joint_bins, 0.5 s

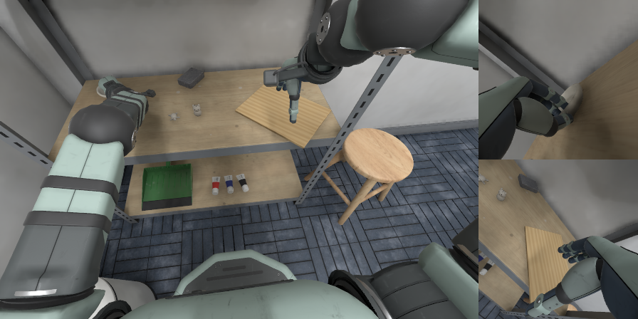R joints 155 34 65 119 72 -16 -8, 444 -147 199, 0 0 -100, 100 0 0, 81, tips 13 -10 103, 18 89 104, 3 90 105, -11 90 102. L joints 104 -8 -20 52 28 3 39, 763 355 17, 46 35 -81, -64 -50 -58, 2, tips 14 -31 104, 20 -46 105, 2 -46 105, -10 -50 102. Torso joints 325. Camera 123 -9 480, 55 -7 -83, -12 -99 0

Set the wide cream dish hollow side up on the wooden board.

129 128 128 129 128 128 129 255 128 128 128 128 128 128 128 128 128 128 128 128 165 121 132 165 120 133 124 0 128 128 128 128 128 128 128 128 128 128 127 128 128
